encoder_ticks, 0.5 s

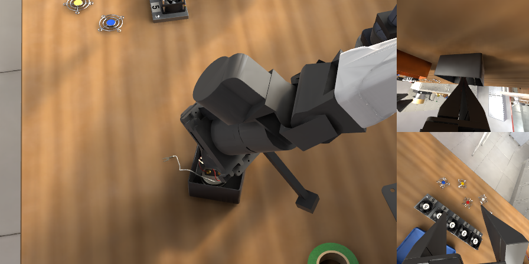R joints -24 -47 149 41 71 115, 307 -306 130, 66 7 -75, 58 -69 44, 75. L joints 28 -15 147 6 72 -18, 311 123 34, 42 -57 -71, 80 60 -1, 2. Camera 433 602 752, -13 -59 -80, -97 25 -2
1779,1513,3739,2513,2855,3357,75,2365,1883,3717,2117,2870,1839,2

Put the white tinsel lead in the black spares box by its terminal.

1779,1513,3739,2513,2855,3357,75,2365,1883,3718,2116,2870,1839,12
